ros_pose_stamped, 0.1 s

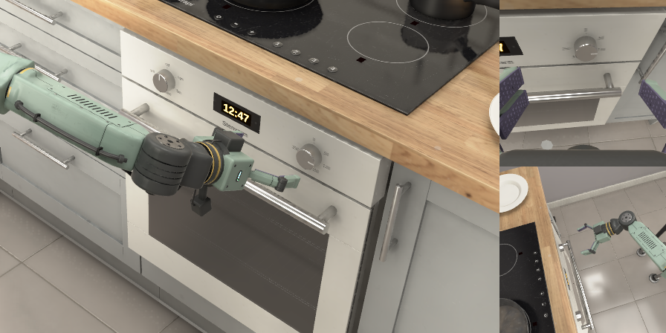R 762 -83 846, 89 -9 -45, -9 -100 2, 120. Camera -108 -686 1671, 63 46 -62, 63 -78 6
pose: {position: {x: 0.7622, y: -0.0834, z: 0.8456}, orientation: {x: 0.849, y: -0.035, z: 0.525, w: 0.033}}
gripper: {position: 0.1199}

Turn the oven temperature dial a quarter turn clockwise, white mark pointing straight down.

pose: {position: {x: 0.7802, y: -0.0890, z: 0.8366}, orientation: {x: 0.819, y: -0.038, z: 0.572, w: 0.037}}
gripper: {position: 0.1200}
